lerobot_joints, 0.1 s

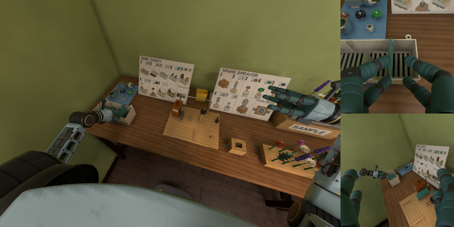R joints 17 28 22 102 -71 91 -118, 477 -248 421, 31 95 -7, 86 -31 -41, 112, tips 19 -66 131, 19 66 131, -19 66 131, -19 -66 131. L joints -30 36 25 114 46 -47 81, 450 450 141, 73 0 -68, -3 -100 -3, 18, tips 19 17 131, 19 -17 131, -19 -17 131, -19 17 131. Torso joints 865. Base. Camera 123 19 696, 58 15 -80, 25 -97 0
{"right_j1.pos": 16.6, "right_j2.pos": 28.0, "right_j3.pos": 22.1, "right_j4.pos": 102.3, "right_j5.pos": -71.5, "right_j6.pos": 90.9, "right_j7.pos": -118.4, "right_grip.pos": 100, "right_thumb_x.pos": 18.6, "right_thumb_y.pos": -65.9, "right_thumb_z.pos": 131.2, "right_index_x.pos": 18.6, "right_index_y.pos": 65.7, "right_index_z.pos": 131.2, "right_middle_x.pos": -18.6, "right_middle_y.pos": 65.7, "right_middle_z.pos": 131.2, "right_ring_x.pos": -18.6, "right_ring_y.pos": -65.7, "right_ring_z.pos": 131.2, "left_j1.pos": -29.8, "left_j2.pos": 35.6, "left_j3.pos": 24.9, "left_j4.pos": 113.7, "left_j5.pos": 46.4, "left_j6.pos": -46.9, "left_j7.pos": 81.3, "left_grip.pos": 16, "left_thumb_x.pos": 18.8, "left_thumb_y.pos": 17.2, "left_thumb_z.pos": 131.3, "left_index_x.pos": 18.6, "left_index_y.pos": -17.2, "left_index_z.pos": 131.1, "left_middle_x.pos": -18.6, "left_middle_y.pos": -16.7, "left_middle_z.pos": 130.8, "left_ring_x.pos": -18.6, "left_ring_y.pos": 16.6, "left_ring_z.pos": 131.0, "t1.pos": 864.8, "forward.pos": 0.0, "left.pos": 0.0, "turn_left.pos": 0.0}

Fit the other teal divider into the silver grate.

{"right_j1.pos": 16.6, "right_j2.pos": 28.0, "right_j3.pos": 22.1, "right_j4.pos": 102.3, "right_j5.pos": -71.5, "right_j6.pos": 90.9, "right_j7.pos": -118.5, "right_grip.pos": 100, "right_thumb_x.pos": 18.6, "right_thumb_y.pos": -65.8, "right_thumb_z.pos": 131.2, "right_index_x.pos": 18.6, "right_index_y.pos": 65.7, "right_index_z.pos": 131.2, "right_middle_x.pos": -18.6, "right_middle_y.pos": 65.7, "right_middle_z.pos": 131.2, "right_ring_x.pos": -18.6, "right_ring_y.pos": -65.7, "right_ring_z.pos": 131.2, "left_j1.pos": -24.5, "left_j2.pos": 31.5, "left_j3.pos": 17.2, "left_j4.pos": 119.9, "left_j5.pos": 33.6, "left_j6.pos": -52.7, "left_j7.pos": 90.6, "left_grip.pos": 16, "left_thumb_x.pos": 18.8, "left_thumb_y.pos": 16.8, "left_thumb_z.pos": 130.9, "left_index_x.pos": 18.6, "left_index_y.pos": -16.9, "left_index_z.pos": 131.1, "left_middle_x.pos": -18.6, "left_middle_y.pos": -16.0, "left_middle_z.pos": 130.7, "left_ring_x.pos": -18.6, "left_ring_y.pos": 16.8, "left_ring_z.pos": 131.0, "t1.pos": 865.0, "forward.pos": 0.1, "left.pos": 0.0, "turn_left.pos": 0.0}
